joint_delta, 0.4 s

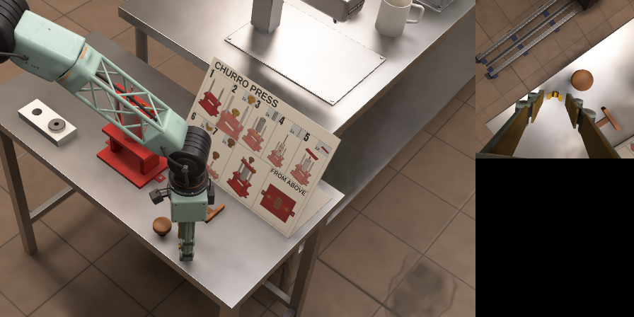R joints 58 65 66 0 50 -14, 551 -844 27, 0 0 -100, 70 72 0, 57. Torso joints 155. Camera -234 -1518 1514, 55 38 -75, 64 -77 8

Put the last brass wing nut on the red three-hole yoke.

R500499503497496502460
